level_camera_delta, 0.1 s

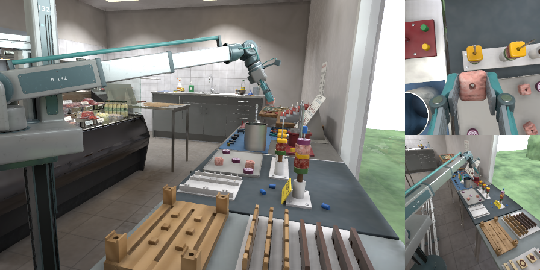R 295 71 1184, 47 87 -17, -34 0 -94, 32. Base. Camera 1167, 1 20 98, 100 -3 0

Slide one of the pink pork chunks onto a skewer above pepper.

R543517478500495500495 B500500500
